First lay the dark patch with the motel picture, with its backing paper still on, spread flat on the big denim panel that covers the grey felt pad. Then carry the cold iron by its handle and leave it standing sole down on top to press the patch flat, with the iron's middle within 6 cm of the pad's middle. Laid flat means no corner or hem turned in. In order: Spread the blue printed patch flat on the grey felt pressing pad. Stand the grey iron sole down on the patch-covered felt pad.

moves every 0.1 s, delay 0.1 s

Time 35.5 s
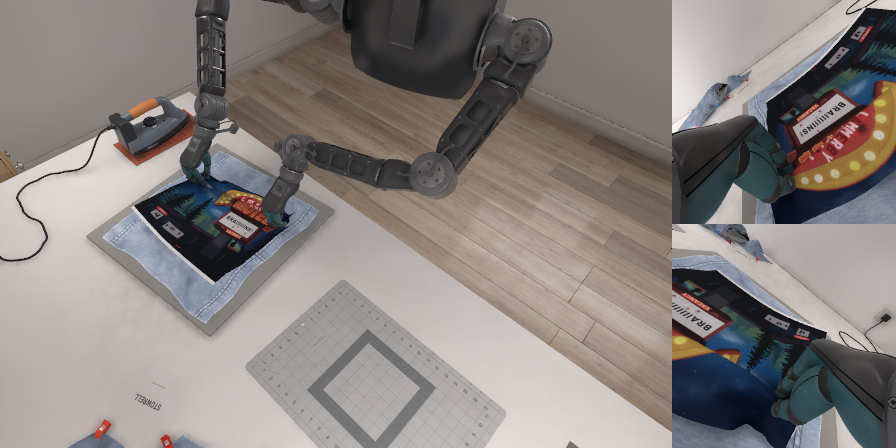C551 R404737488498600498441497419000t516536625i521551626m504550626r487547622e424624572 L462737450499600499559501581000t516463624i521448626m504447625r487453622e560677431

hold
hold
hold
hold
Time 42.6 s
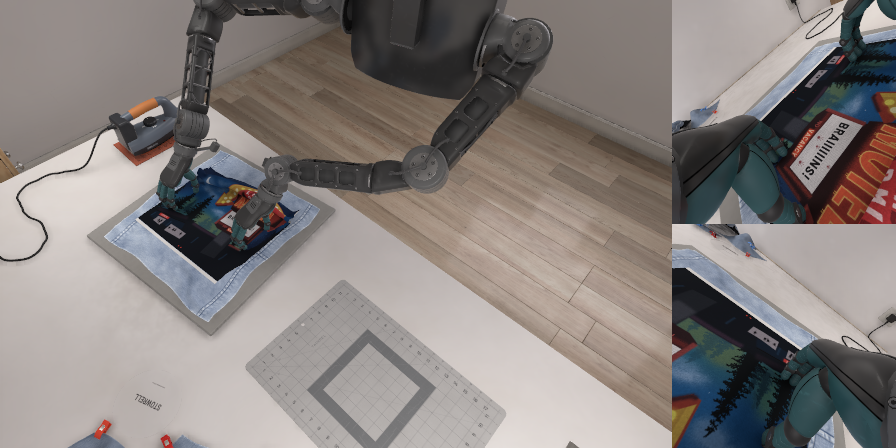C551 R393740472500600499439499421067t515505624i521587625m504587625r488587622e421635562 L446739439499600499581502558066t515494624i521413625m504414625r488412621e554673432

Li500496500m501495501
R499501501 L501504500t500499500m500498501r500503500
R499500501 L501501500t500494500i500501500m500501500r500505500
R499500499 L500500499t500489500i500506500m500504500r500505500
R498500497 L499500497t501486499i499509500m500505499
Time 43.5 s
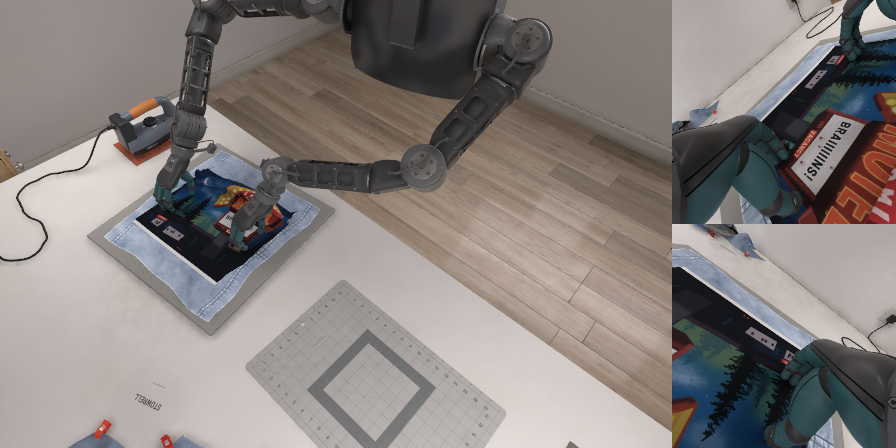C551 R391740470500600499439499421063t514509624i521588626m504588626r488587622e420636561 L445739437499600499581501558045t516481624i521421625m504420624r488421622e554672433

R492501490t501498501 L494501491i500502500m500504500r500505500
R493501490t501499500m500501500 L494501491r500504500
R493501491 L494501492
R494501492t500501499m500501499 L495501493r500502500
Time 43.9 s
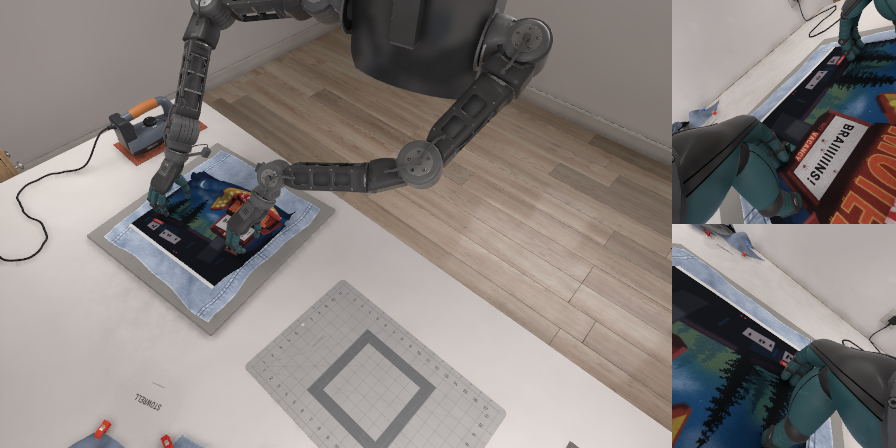C551 R388740466500600499439499421067t515505625i521588626m504588626r488587622e420639558 L442739433499600500581501558043t516482624i521424625m504425625r488428622e551671434

R496501495 L497501495m500501501
Lt499500500
Rt500502500
Rm500499501 Lm500501500r500501500
R500500499
R500495500 L501497500
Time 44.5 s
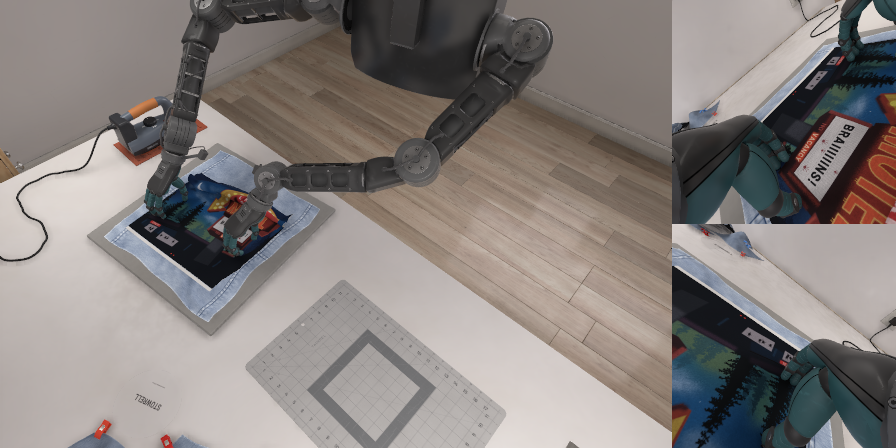C551 R386740464500600499439499421067t515505624i521587626m504588625r488587622e420640556 L441738432499600499581501558042t515483624i521424625m504426625r488430621e550670435

R501487500t500502500 L501489500
R502478504t500513500i500490500m500488500r500489500 L503480503500499500500t500491499i500504500m500503500
R504472508 L506475507500498500500t502479496i500511499m500506499
R509475517i500490499m500489499r500489500 L513478514500494500500t500496500i500503500m500504500r500502500
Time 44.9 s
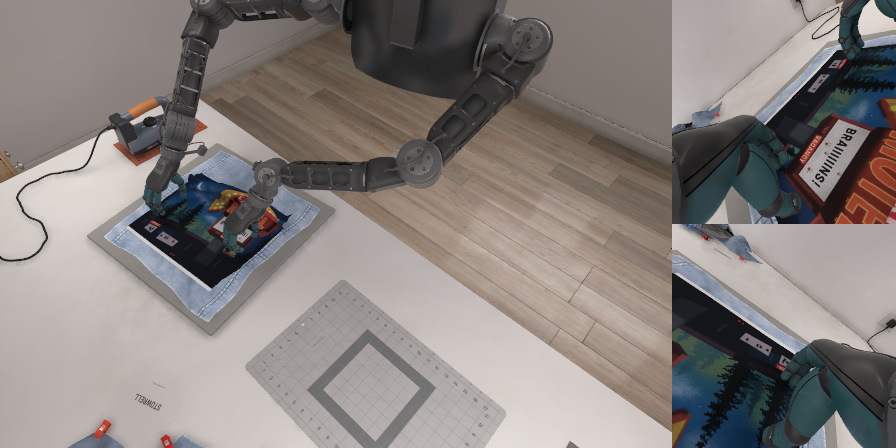C551 R387733465500600499439499421054t515513624i521582626m504581626r488582622e420635561 L442733432499600499581501559036t515478624i521426625m504428625r488430621e552669431

R515486527499500500500t500503500i500495500 L523487522500490500500t500500501i500503500m500504500e512507493
R519495535t500503500i500497500 L529495528499488500500i500499501m500499501r500502500e514511497
R521499537500500501500t501516497i500490499m500495499 L531498530499487500500t501488497i500508499m500503499e513513502
R518502534t500504499i500496499m500498500 L528501528499488500500t500499500i500503500m500501500e511514506
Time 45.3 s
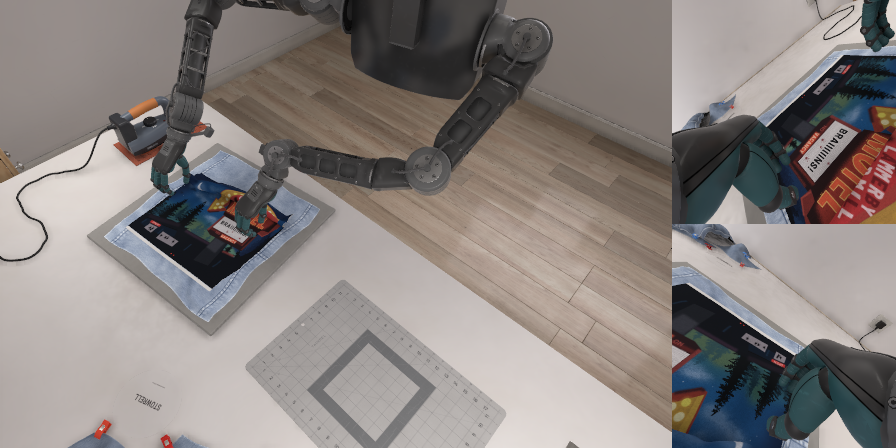C551 R392728475499600498439498421040t515519624i521575626m504574625r488574622e422627568 L450728440499600499573502568028t515474624i521430625m504432625r488432621e556672429

R516506530t500497500i500501500m500501500 L525505525499489500500t500492498i500504499m500504499e508513507
R512512522 L519511518500492500500t499506502i500498501m500499501
R507518512m500502501 L510517510500496500500i500499501m500499501
R503520504 L503520503
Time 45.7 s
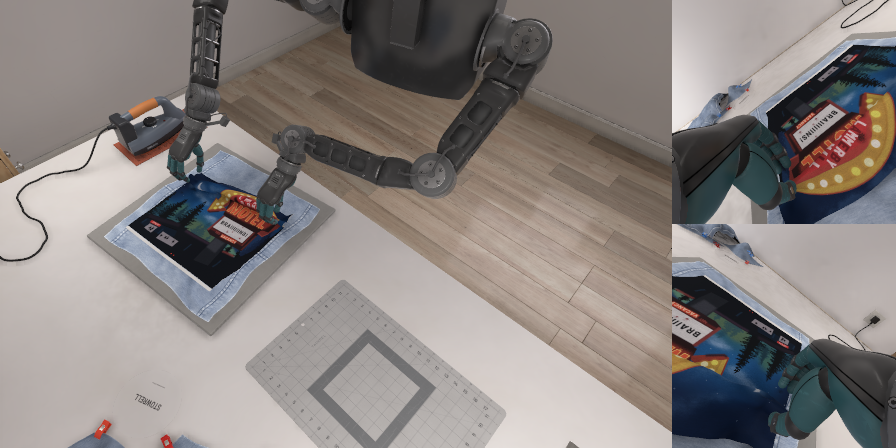C551 R399731489498600498439497421037t515521624i521573625m504574625r488574622e425621574 L461731451498600498561503579020t515469623i521434625m504434625r488433621e561678433

R501518501 L501517501
R500515501 L500513501
R500513500 L500511500
R500510500 L500508500
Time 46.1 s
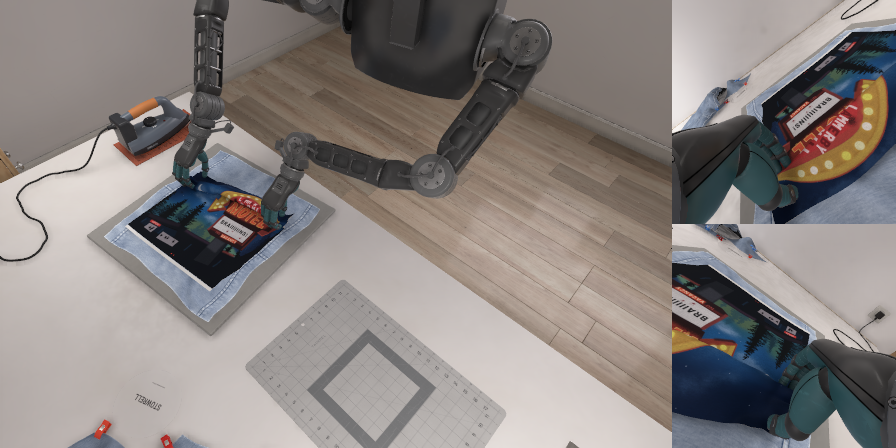C551 R400737489498600498439497421039t515520624i521574625m504574626r488574622e424624572 L462737452499600498561503580025t515473624i521433626m504433626r488433621e561680434

hold
Ri501500500
hold
Rt500499501
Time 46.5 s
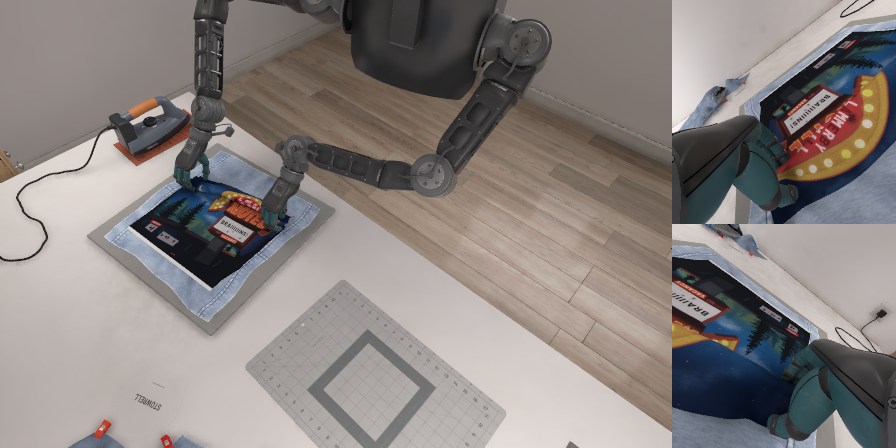C551 R400740489498600498439497421039t515520624i521574625m504574626r488574622e424626571 L462739452498600498561503579025t515473624i521433626m504433626r488433621e561680435

R500502500i500499500 L500503500
R500503500t499499501 L501504500t501501500
R500504501 L501505500t501501500
hold
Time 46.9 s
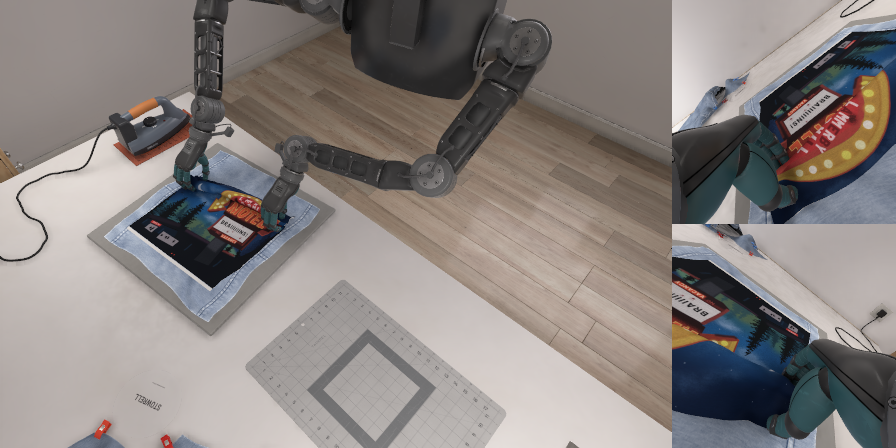C551 R399740489499600498439497421039t515520625i521573625m504574626r488574622e423626571 L461739451498600498561503579025t514473624i521434625m504433625r488433621e561680435

Rm500500499 Li500499500
R501504501
Rt499487500i500512500m500512500r500511500 L502504501t502501500i501497500m500499500r500499500
R501504502t499471498i500524500m500523500r500517501
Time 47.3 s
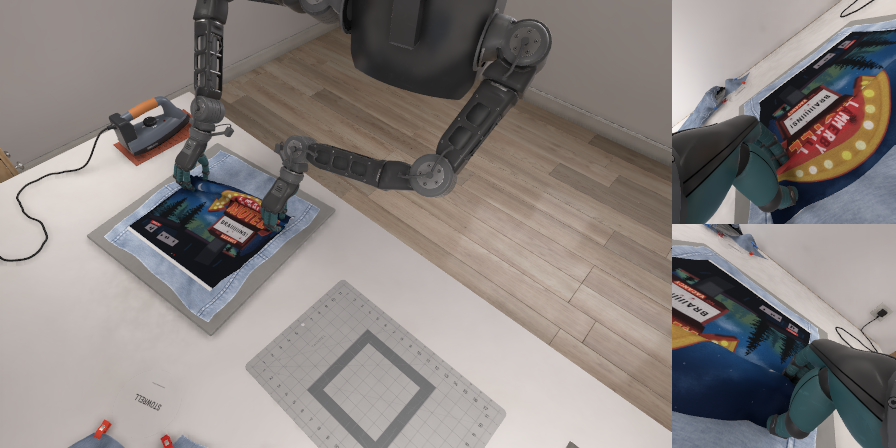C551 R399740489499600498439498421042t515519625i521576625m504576625r488576622e423626571 L461739451498600498561503579025t514474624i521434625m504433625r488433621e561680435

Rt500460495i500530499m500526501r500526501 L502504501m499498499
R502504503t501460492m500521500r500523499 Li500497500m499498500
Rt501472490i500511498m500513500
Rt501492496m500509499 Lm500499500r500504500
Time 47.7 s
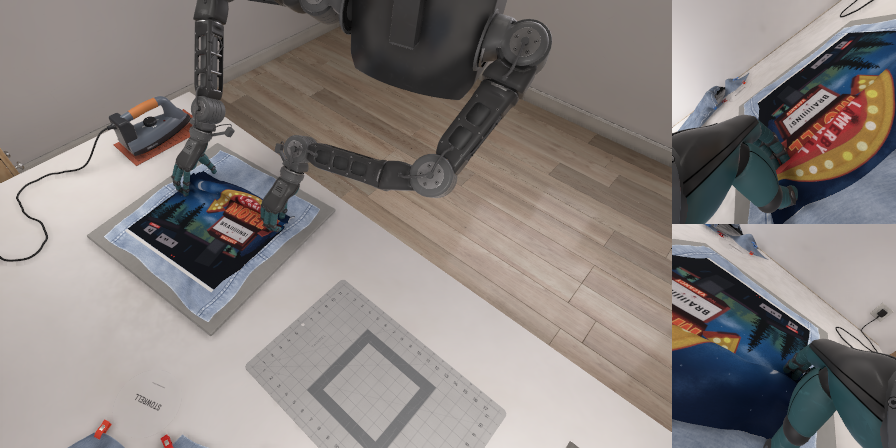C551 R400740489498600498439497421096t516477618i521605624m504601626r488605622e424626571 L461739452498600498561503579026t514473624i521431625m503431625r488432621e561680435

R500503500t500508503m500509499 L501505500t501496500i499503500m501501500r500505500
R500503500t500513506m499507499 Lt502491498i499506499m501503499
Rt500511505i500499500 Lt502485496i499509498m501504499
R500503500 L502504500t502488497
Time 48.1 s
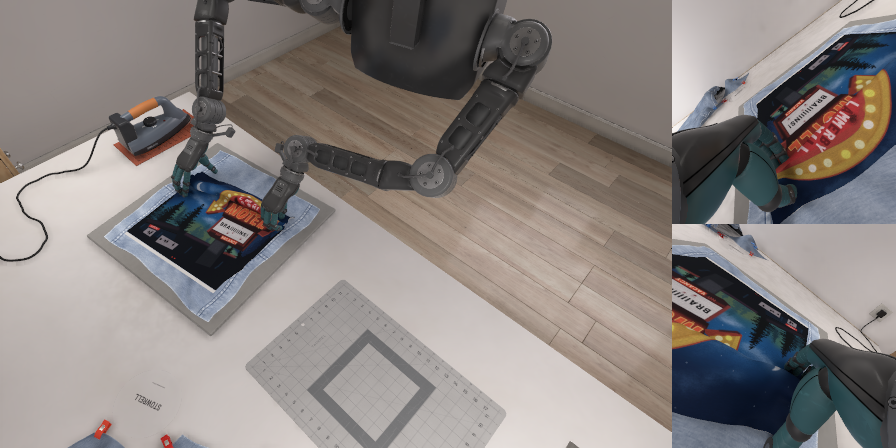C551 R400740489498600497439497421096t516484621i521607624m505607625r488607622e423626571 L461739452498600498561503579021t515469623i521433625m504433624r488436621e561680435

R500504501t499504501 L503503501t501495499i500506499
R501504502t499505502 L504502502t500505502i500500501m500498501r500497500
R502504503m499502500 L504501503t499515503i500494501m499494501r500493500
R503504504t499505502m499501500 Lt499517503i500493501m499493501r500492500
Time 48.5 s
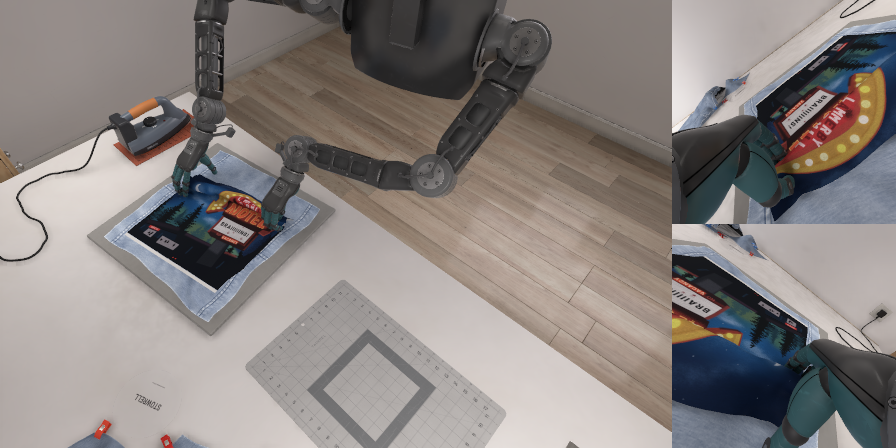C551 R400740489498600497439497421096t516485622i521605624m504609625r488607622e423626571 L462739452498600498561503579013t516463622i521435625m505434624r488435621e561681435

R503504505t499505501m499500500 L504502502t499517502i500491501m500493501r500492500
R503505505m499498501 L504502502t499514502i501491501m500495501
R503505506 L504502503t498514501i501491500m500495500r500496500
R504505506m499497501 L504503503t498513500i501492500m500497500
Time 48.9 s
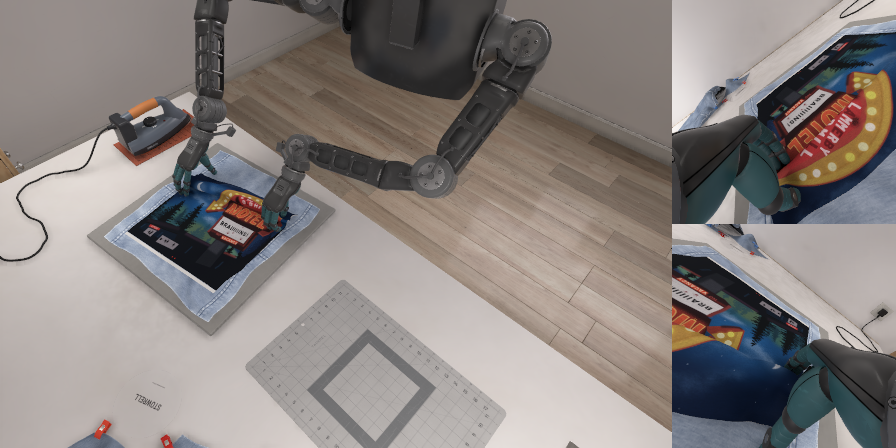C551 R401740490499600498439498421096t516491624i521605624m504610625r488607622e424625571 L462739453498600498561503579039t516479625i521424626m504426625r488426622e562681435

R504505507t499499500m499496501 L505503504t498513500i500496500m500497500r500496500
R504505507 L505503504t498511500i499500500m500498500r500497500
R505505507t498496498m500497500 L505503504t498511500i499500500m500496500r500496500
R505506507t498494498m500497500 L504504504
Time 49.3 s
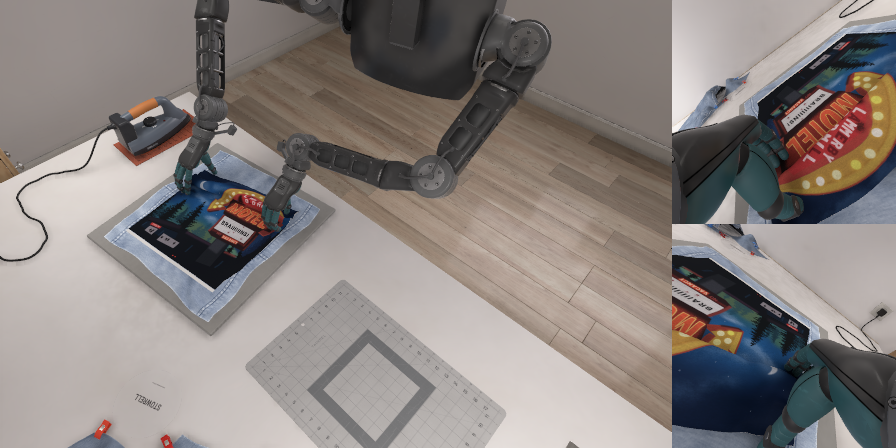C551 R401740491499600498439498421096t516494625i521605624m503607626r488607622e424625572 L463739454498600498561503580051t515488624i521421626m504422625r488422622e562681436

R505505507t498492497 L505505504t498510499i500498500m500494500r500496500
R505505508t498491497 L505505504
R505506508t498488496 L506506505t499511499i500496500m500494500r500496500
R506506508t498486495 Lm500495500
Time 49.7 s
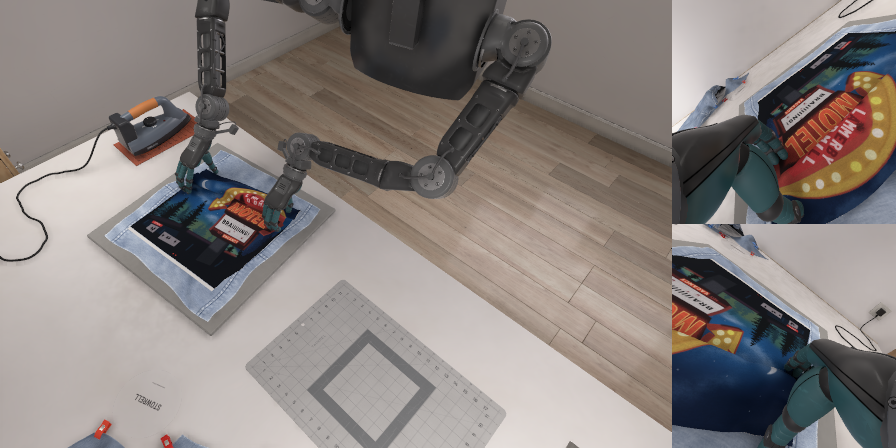C551 R402740492498600498439497421096t515494625i521605624m504605625r488607622e424624572 L463739454498600498561503579057t515490624i521419626m504418625r488418622e562682436

R506506509t498485494 L506506505t499512500i500495500m500494500r500497500
R507506509m501500500 L506506506i501495500m500495500r500498500
R506506508m501500500 L506506505t500513500i501493500m500494500r500496500
R505505506t500499500 L506506505i501494499r500497500
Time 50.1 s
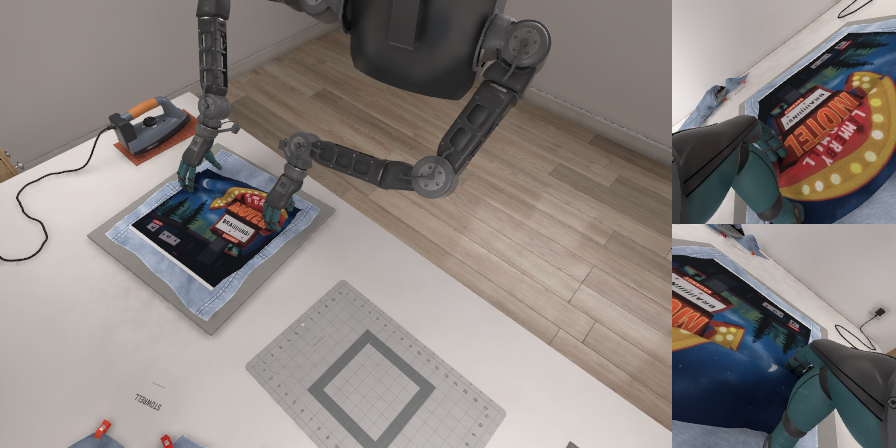C551 R403740494498600497439497421096t514481620i521606624m504610624r488607622e424624573 L464739455498600498561503579065t513493624i521414626m504412625r488415622e562682436

R505504506t501506503m500495501 L506506504t501512499
R505505506t501508503i499500500m500494501 L506506504t501500500i500502500m500501500r500504500
R505505506t502508503m499494502 L506506504t501487500i499509501m500505500
R504505504501500499500t502508503m499493502 L505506503t502476498i499515500m500508499
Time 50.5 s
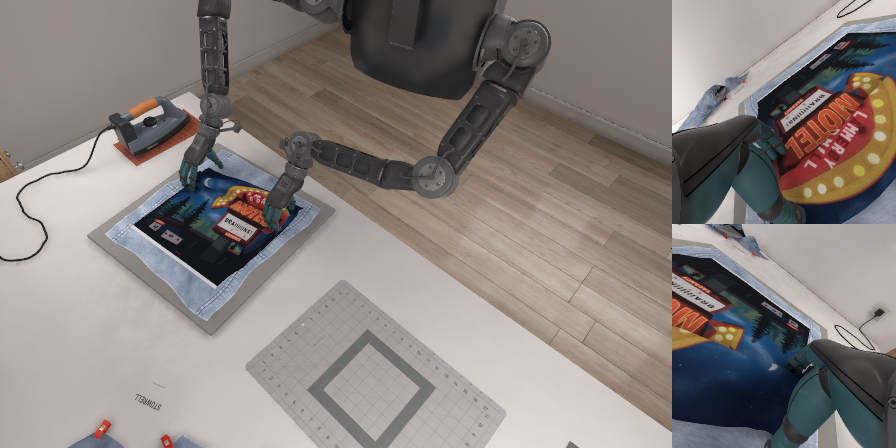C551 R404741495498600497439496421096t514482621i521606624m505610624r488607622e425623573 L464739456499600498561502579069t514494624i522412625m504409625r488414622e563682436

Rt502508503m499492502 Lt502474497i499515499m500509499r500502500
Rt502508503m499491502 Lt502481498i500511499m500508500r500504500
Rt502508503 Lt501490499i500508499m500507500r500508500
Rm499490502 Lt501499501m500506501r500510500
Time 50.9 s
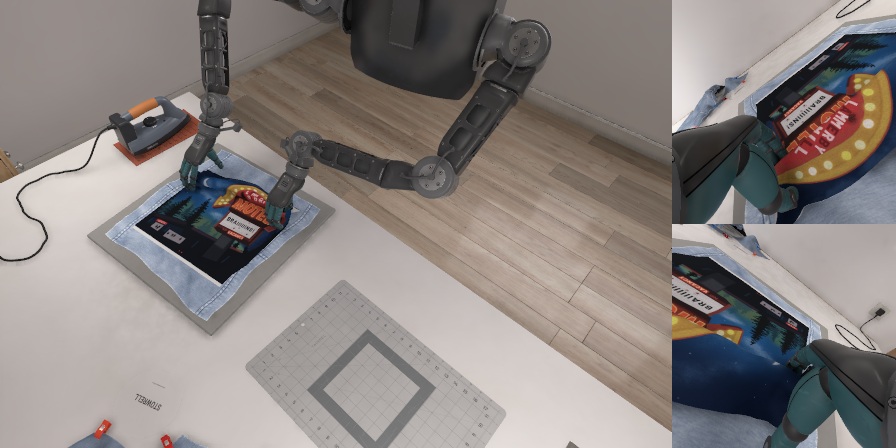C551 R404740495498600498440497420096t514485622i521606624m504609625r488607622e425623573 L464739456498600498561503579037t515474623i521424625m504419624r488420622e563682436

Rt503509503 Lt500501501i500505500r500508500
Rt503510503m499490502 Lt500503501r500506500
Rm499489502 Lm500504500r500504500
Rt503511503 Lr500503500
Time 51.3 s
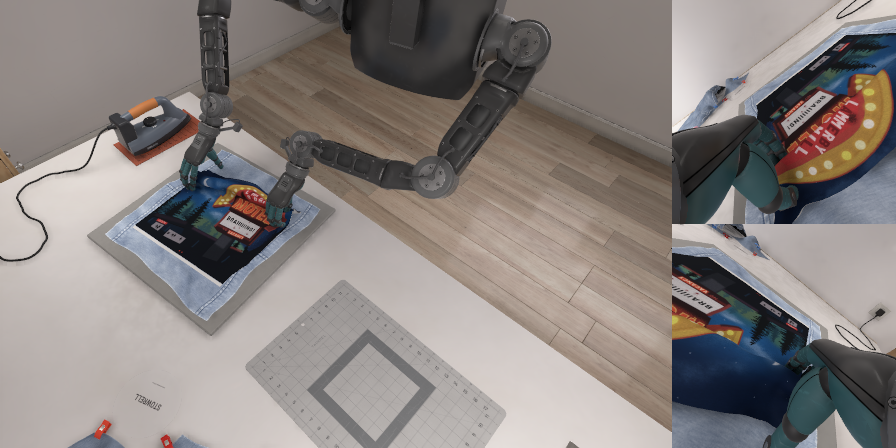C551 R404740495498600498440497420096t515486622i521606624m504608625r488607622e425623573 L464739456498600498561503579034t515474623i521428625m504422625r488430622e563682436

Rm499489502 Lt500504501
Rm499489502
Rt502511503
Rm499489502 Lt500504501
Li500499501r500501500
hold
Rt502511503 Lm500503500
hold
Rt502512503 Li500499500m500503500r500501500
hold
Rt502513503
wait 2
Rm499489501
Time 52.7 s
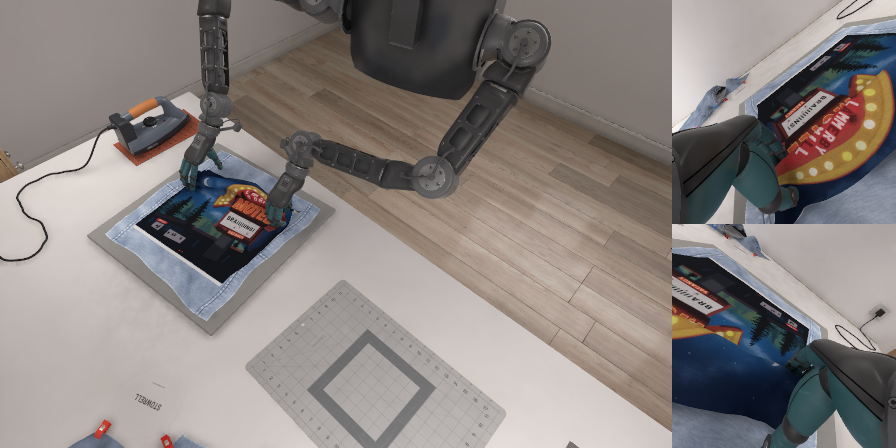C551 R404740495498600498440497420096t515488623i521606624m504607625r488607622e425623573 L464739456498600498561503579034t515475624i521429625m504423625r488433622e563682436

Rt502512503
Rt502511503
Rt502510503
Rt502509502m500491502
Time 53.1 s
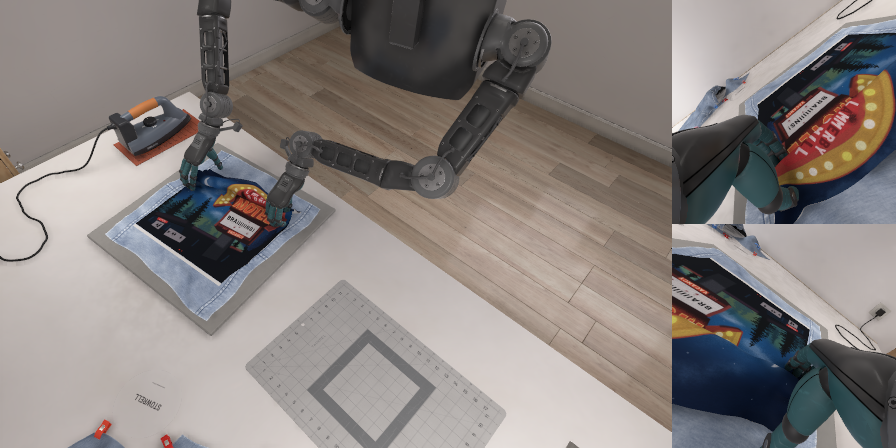C551 R404740495498600498440497420096t515489623i521606624m504604625r488607622e425623573 L464739456498600498561503579034t515475624i521429625m504423625r488433622e563682436

Rm500492502
Rm500493502 Li500499500
R503499502t501508502 Lt500505501i500498500m500502500r500498500
R503489502t500511503i500497501m500491501r500498500 Lt500509501i500494500m500499500r500492500
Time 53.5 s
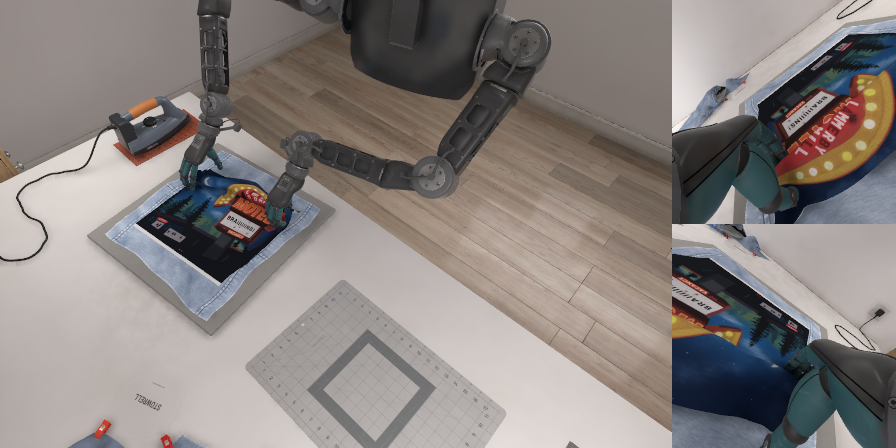C551 R404740495498600498440497420096t516490623i521606624m504604626r488607622e425623573 L464739456498600498561503579034t515475624i521429625m504424625r488433622e563682436

R503476499500499499500t499503501i500483502m500489499r500488500 Lt500512501i500491500m500496500r500488500
R502466495500497500500t499498499m500491498 Lt499513501i500491500m500495500r500488500
R506471487500493500500t499496499i500487500m500490499r500489500 Lt499515501i500493500m500495500
R511483477500488500500t499497499i500490500m500488500r500488500 Lt500516501i500495500m500496500
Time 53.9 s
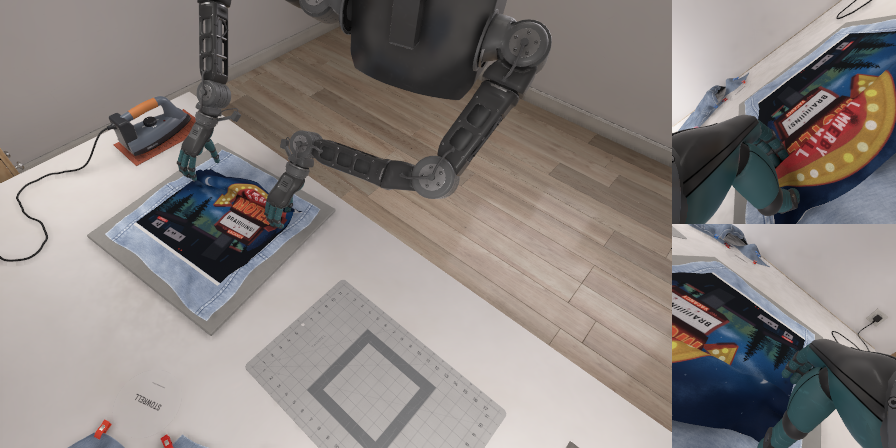C551 R405728493498600498444497417079t515495625i521589626m504589625r488594622e427615577 L465739456498600498561503579044t515478624i521419625m504420625r488419622e563682436

R515493471500484500500i500489500m500488500r500488500 L504506501499500500500t500516500i500498500m500497500
R515498469500483500500t500499500i500489500m500490500r500488500 Lt500516500i500501500
R515501470500483500500i500496500m500495500r500489500 L504506502499500501500t500516500m500499500
R515501470500482500500t500501500i500499500m501500500r500494500 Lt500515500m500501500e504505505
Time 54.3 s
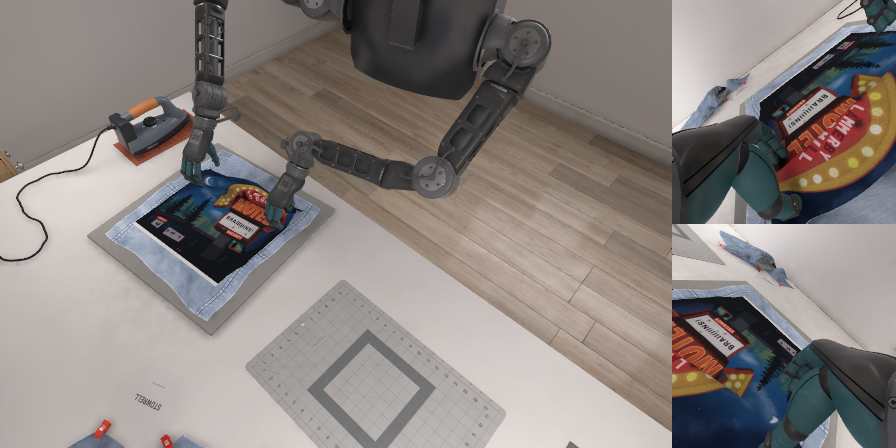C551 R411726482499600498462498408069t515493624i521578626m504576625r488581622e425618574 L465739456498600497561504579052t515485623i521418625m504417625r488418622e563682436

R515501469500482500500t500512502i500495499m500498499r500496500 L504506503499500500500t500514500
R514502469500483500500t500506500i500496500m500499500 L503506503499500500500e505507508
R514502470500483500500t500510499 Lt500505501i500502500r500505500e505507507
R515501470500482500500t500506499 L504506503499500501500t501492501i500505500m500502500
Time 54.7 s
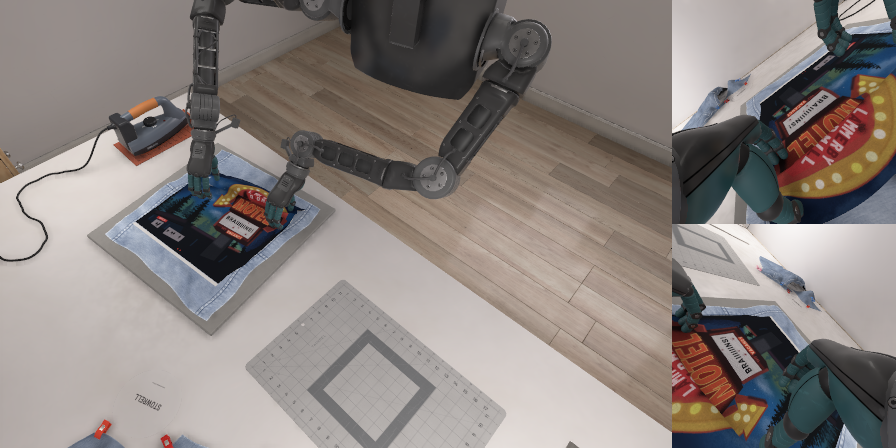C551 R417727468500600498487498401059t515501625i520574625m504575625r488576622e422626568 L464739456497600496561505579056t514489624i521419625m504418625r488418622e564684438

R515501470500482500500t500509499 L504506502498500501500t502484499i500509499m500504499
R515502469500483500500t500512500 Lt501501500i500498500m500501500r500499500
R515501468500483500500t500513500 Lm500499500r500495500
R513500470500484500500t501512499i500494499m500496499 L501505497498499501500t502506501
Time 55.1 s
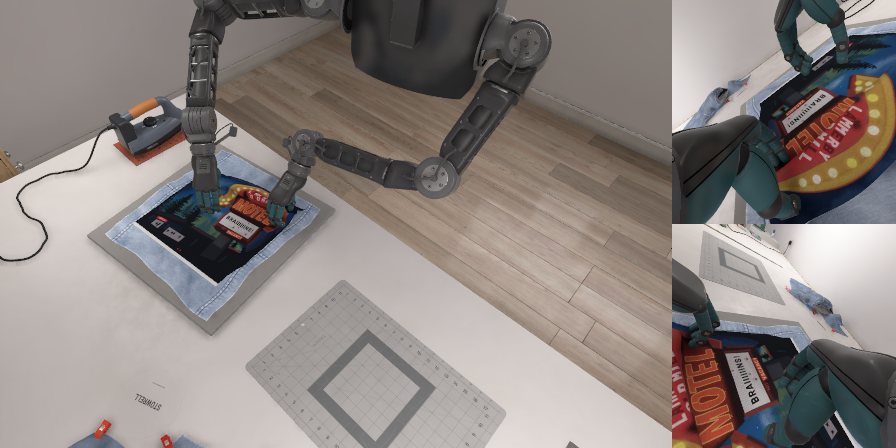C551 R423727456501600498512498401047t515513624i520574626m504575625r488575622e421638562 L465739457497600496561505579047t514484624i521423625m504420625r488422622e565685439

R508500483500490500500t500503500i501500500m500499500 Lt502505501
Rt500501500 L502506501
Lt501503501
Rm500501500 Lt501504501
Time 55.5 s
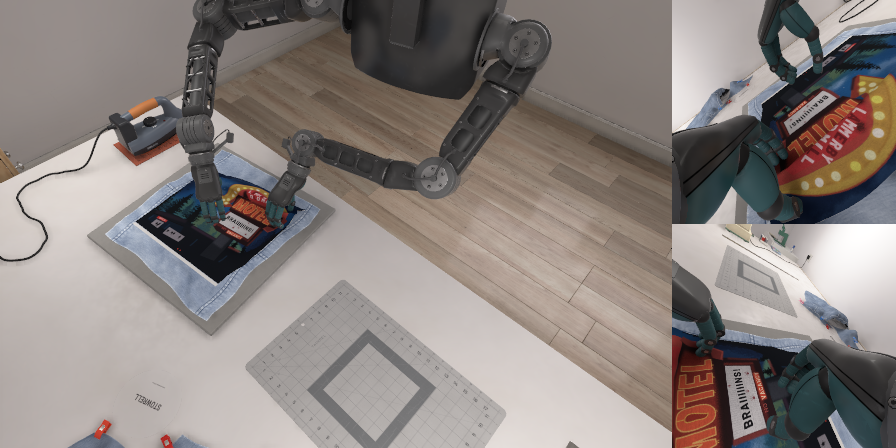C551 R425727449501600499524498403039t515519624i521573626m504574625r488575622e421645556 L465739457496600495560507580053t514487624i521419625m504419625r488418622e564685439

hold
L501500500500500500500
Lt502505500
Lt502504500
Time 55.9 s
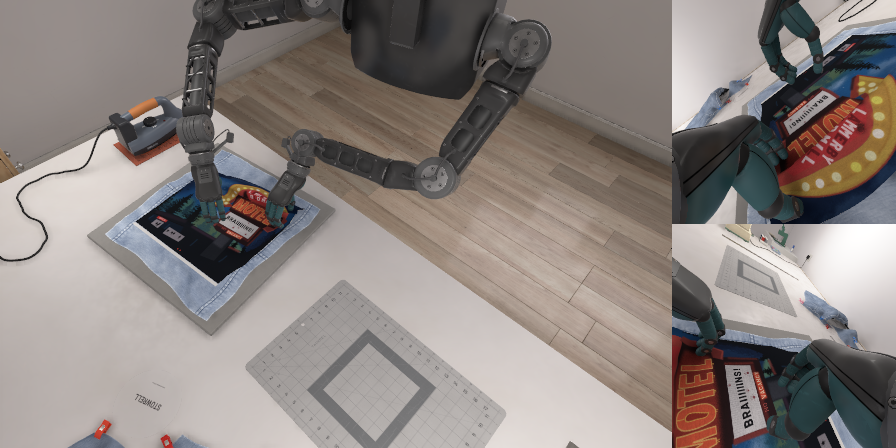C551 R426727449501600499524498403040t515519624i521574626m504574625r488575622e421645556 L465738457497600495560506580055t515489625i521419625m504419625r488418622e564685439

hold
L500501501t501501500
R500500500
R499500503500502500500
R496499509500506500500 Lt501500500
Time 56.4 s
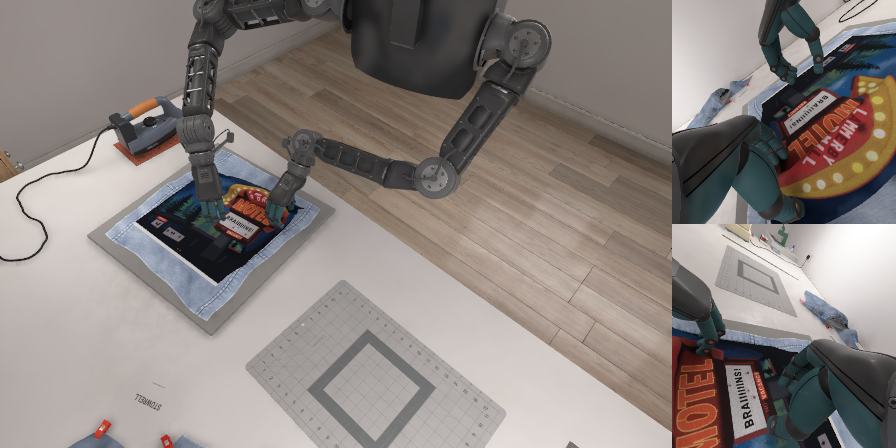C551 R425727450501600498523498403040t515519624i521574626m504574625r488575622e421644556 L465738456496600495560506579056t516489625i521419625m504419625r488418622e564685439

R492499517500511500500
R489498523500514500500
R488498526500516500500 Lt500499500
R487497527500517500500
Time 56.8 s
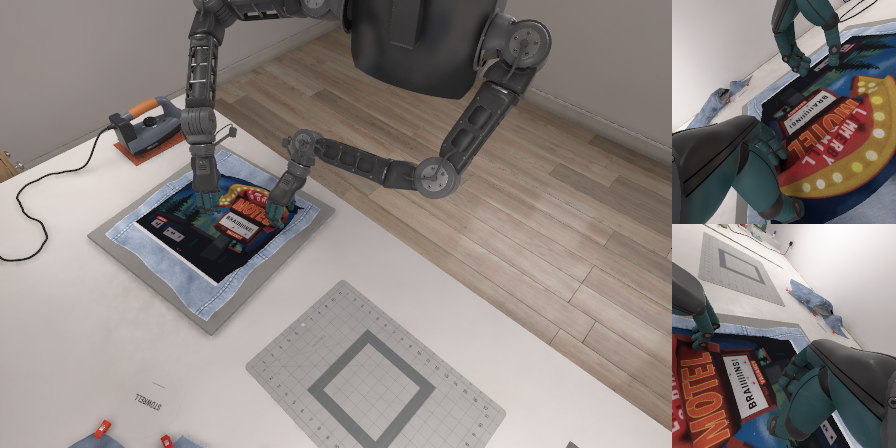C551 R422726457500600498507498400040t515519624i521574626m504574625r488575622e421639561 L465738457496600495560506579055t515489625i521419625m504419625r488418622e564685439

R487498527500517500500
R487499528500517499500
R487501528500517499500
R487502529500517500500 Lt501499500
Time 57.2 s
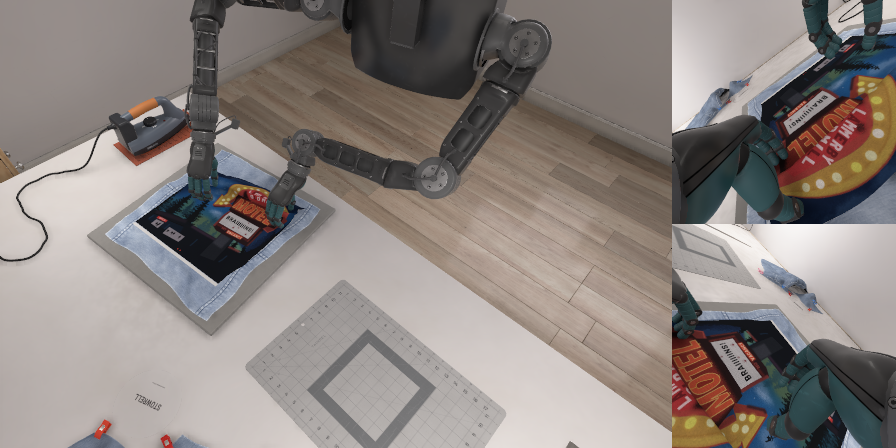C551 R416726469500600498482498402040t515519624i521574626m504574625r488575622e422628567 L465738457496600495560506579055t515489624i521419625m504419625r488418622e564685439

R486503530500518500500
R485505531500518500500
R485505531500517500500
R486506529500516500500 Lt501499500
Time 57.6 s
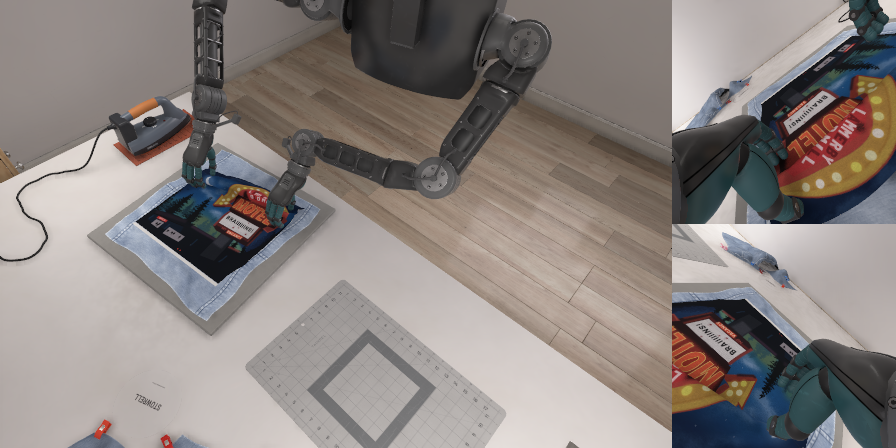C551 R409727483499600498455498411040t515519624i521574626m504574625r488575622e424618572 L465738457496600495560506579054t515488624i521419625m504419625r488418622e564685439

R488506526501515500500 Lt501498500
R490505521501512500500
R493503514500508500500
hold
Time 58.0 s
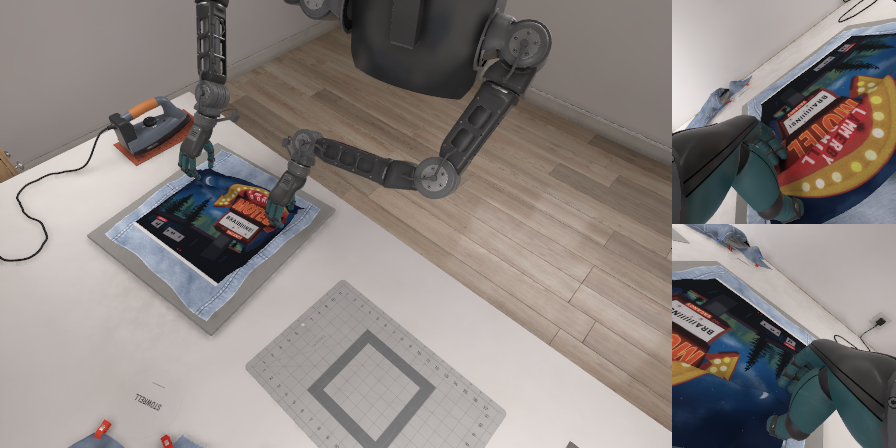C551 R405729492499600499441498419040t515519624i521574626m504574625r488575622e425616574 L465738457496600495560506579054t515488624i521419625m504419625r488418622e564685439

hold
hold
hold
R501510500
R501519499
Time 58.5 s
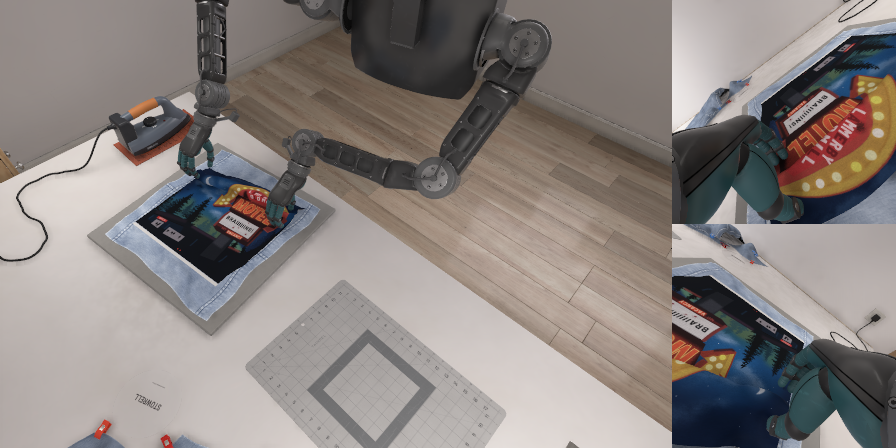C551 R404729492499600499439498420040t515519624i521574626m504574625r488575622e426615574 L465738457496600495560506580054t515488624i521419625m504419625r488418622e564685439

R501520499
R501516499 Lt500498500
R501513500
R501512500
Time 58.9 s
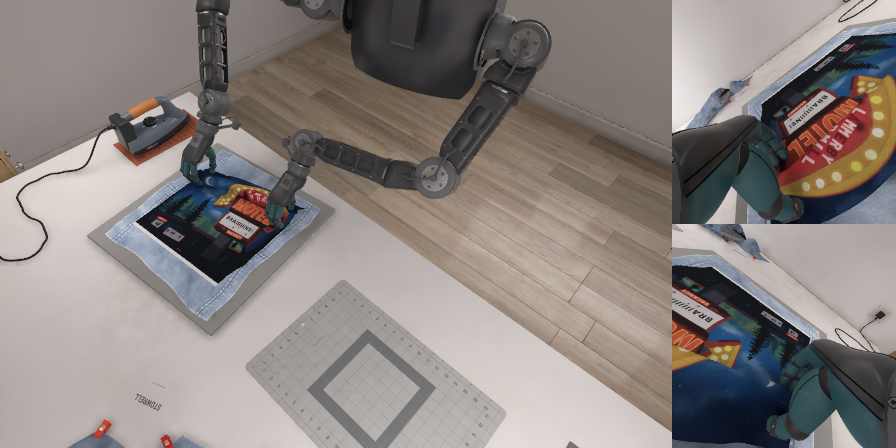C551 R405737492499600498440498420040t515519624i521574626m504574625r488575622e424622572 L465738457496600495560506580054t515488624i521419625m504419625r488418622e564685439

R500507500
hold
hold
R500501500
